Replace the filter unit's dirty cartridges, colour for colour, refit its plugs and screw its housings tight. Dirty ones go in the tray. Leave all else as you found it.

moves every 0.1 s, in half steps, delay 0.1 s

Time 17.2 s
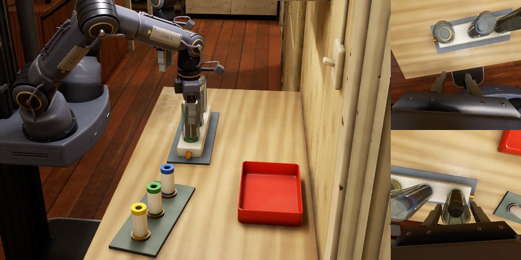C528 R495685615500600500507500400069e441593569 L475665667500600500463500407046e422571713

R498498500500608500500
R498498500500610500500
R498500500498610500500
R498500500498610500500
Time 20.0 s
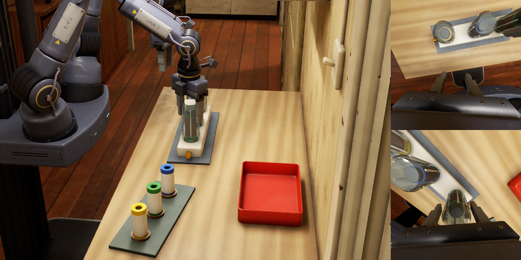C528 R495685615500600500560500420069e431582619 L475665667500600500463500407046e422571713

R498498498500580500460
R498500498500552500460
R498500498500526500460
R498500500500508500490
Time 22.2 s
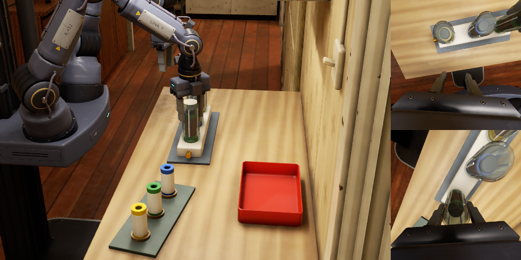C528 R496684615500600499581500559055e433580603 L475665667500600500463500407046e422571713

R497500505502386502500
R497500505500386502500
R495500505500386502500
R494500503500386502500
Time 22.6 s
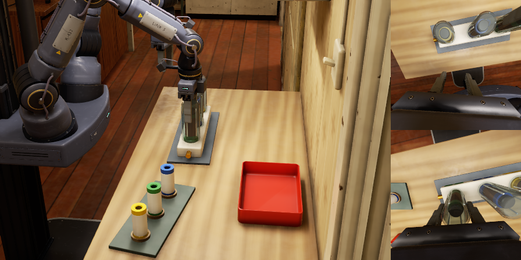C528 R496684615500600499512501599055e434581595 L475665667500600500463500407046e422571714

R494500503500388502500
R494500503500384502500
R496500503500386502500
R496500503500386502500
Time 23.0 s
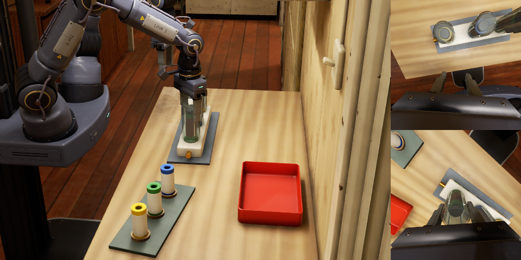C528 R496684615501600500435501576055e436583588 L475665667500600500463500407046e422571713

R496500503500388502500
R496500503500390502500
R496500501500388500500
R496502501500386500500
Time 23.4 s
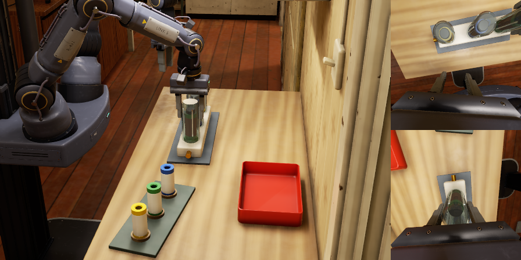C528 R496684615500600500400500505055e437585582 L475665667500600500463500407046e422571713

R498502500500386500500
R498502502500386500500
R498502502500388500500
R498502502500388500500
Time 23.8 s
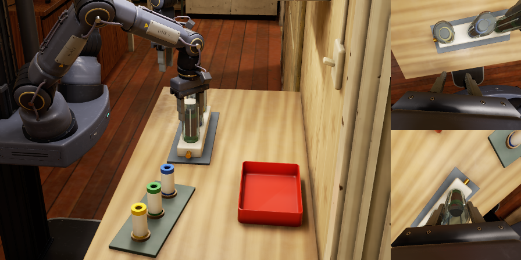C528 R496684615500600500428500430055e439588576 L475665667500600500463500407046e422571713

R498502502500390500500
R498502502500394500500
R498498502500418500500
R498492502500446500500
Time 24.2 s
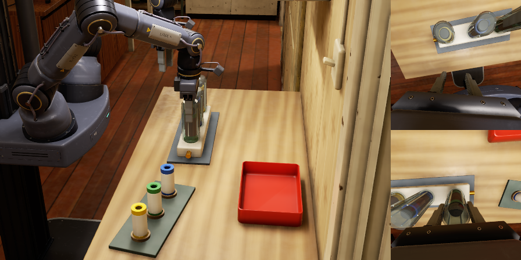C528 R495684615500600500501500400055e441592570 L475665667500600500463500407046e422571713

R498492502500474500500
R498494502502492500500
hold
hold
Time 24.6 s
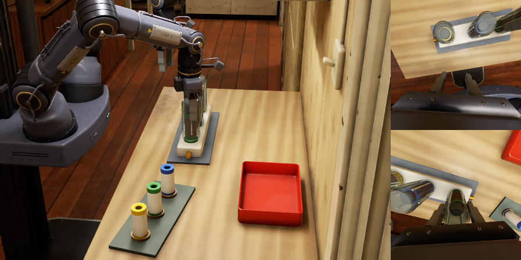C528 R496683616500600500526500403054e441593569 L475665667500600500463500407046e422571713

R498486500
R498470500
R498442500
R498422500
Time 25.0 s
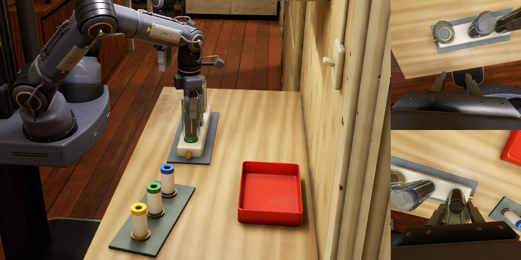C528 R496680616500600500526500403054e440592569 L475665667500600500463500407046e422571713

R498414500
R498420500 L498500498
R500438500500502500500 L504500487
R499458496500506500500 L509500472
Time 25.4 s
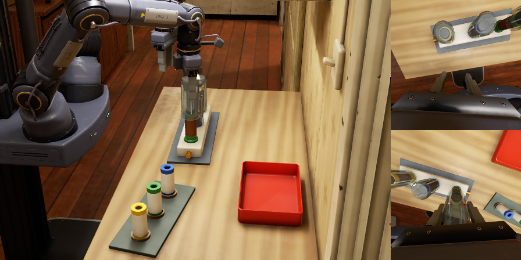C528 R496664615500600500526500403054e435588569 L475665667500600500463500407046e422571713

R506468480498516500500 L521502447
R513474463500526500500 L529502425
R522490443500534500500 L537504405
R527510428500536500500 L538504397
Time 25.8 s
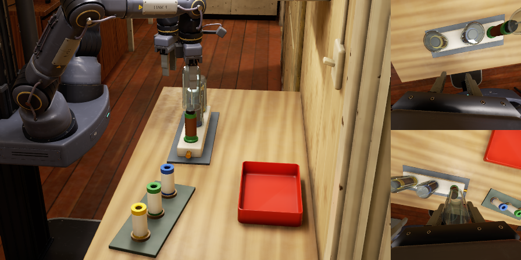C528 R497656612500600500515500401054e433586569 L479665657500600500463500407046e429572706

R531526417500538500500 L541506395
R534536408500538498500 L541508395500500498500
R532544411498536498500 L538510399
R534550412498536498500 L538514401
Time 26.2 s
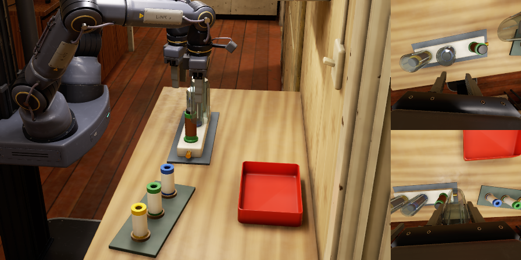C528 R504661595500600501488501401054e433588565 L488667635500600500463500407046e440578689

R532558419500536500500 L532518419
R527564428500536500500 L524522443
R523572437500538500500 L512518467
R517574452498536498500 L504510489
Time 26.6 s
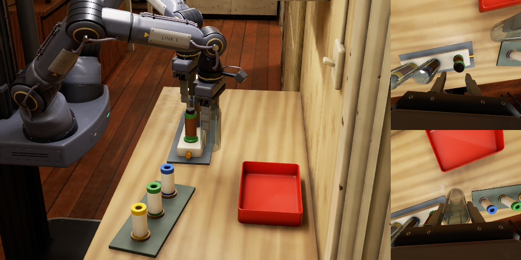C528 R511674576500600501461500408054e437594560 L495671617500600500463500407046e448586674

R511570470498530498500 L500504498
R504556487500522500500 L498500502
R499536496500512500500
R498516500
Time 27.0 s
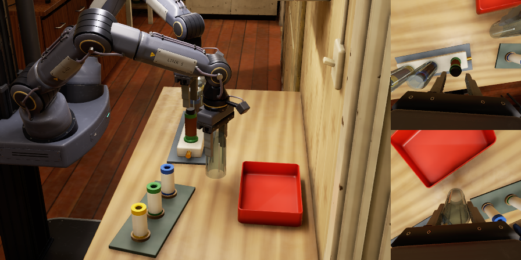C528 R514689569500600500442500419054e442601558 L496673615500600500463500407046e449588673

R498504502500502498500
hold
R498498502500500500500
hold
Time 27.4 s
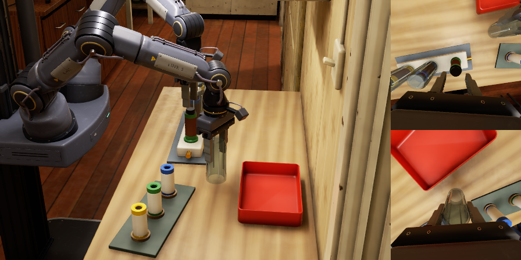C528 R514692569500600500440500420054e442601558 L496672615500600500463500407046e449587673

hold
R498496502
R498494502 L499498504
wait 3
R498506502 L498508502
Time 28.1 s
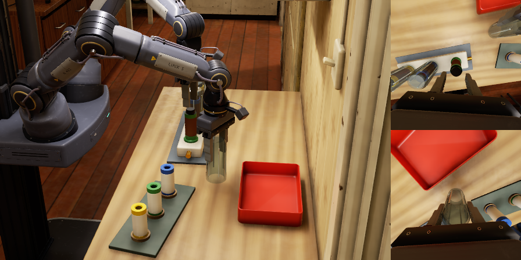C528 R514691569500600500440500420054e442601558 L496672615500600500463500407046e449587673

R498514502 L498518502
R498522502 L499528504
R498522502 L498530502
R498516502 L498522502
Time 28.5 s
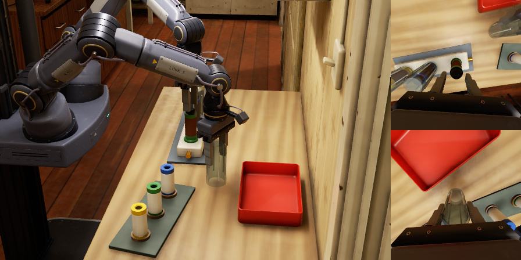C528 R514695569500600500440500420054e443602558 L496677616500600500463500407046e450588673

R498508500 L498512502
R498502500 L498504502
hold
hold
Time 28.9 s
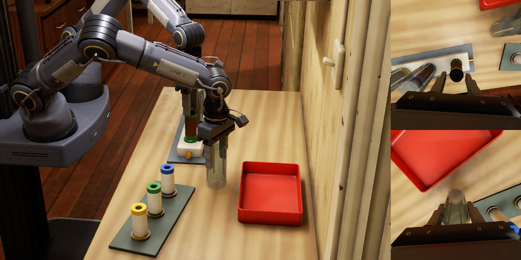C528 R514696569500600500440500420054e444603558 L496680615500600500463500407046e451589672

R498502500500500500519 L498498502500500500460
L498498502500500500460
L498498500500500500460
L498498500500500500460
L498500502500500500471
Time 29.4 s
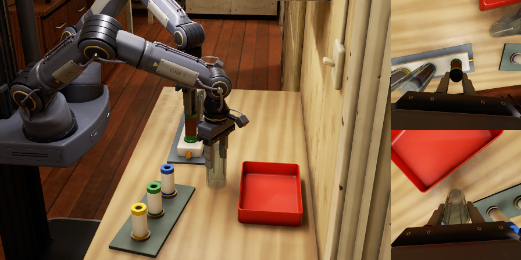C528 R514697569500600500440500420060e444604558 L496679615500600500463500407026e451589672

hold
L499498504
L499492504
L498482502
L498470502
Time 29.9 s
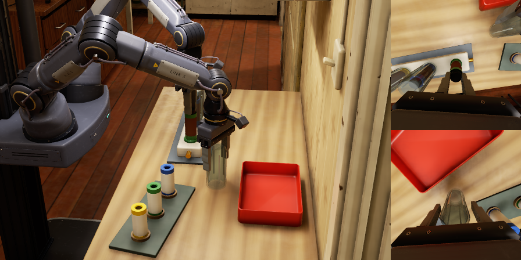C528 R514697569500600500440500420073e444604557 L496679615500600500463500407026e451589672

L498462502
L498472502
L498486500
hold
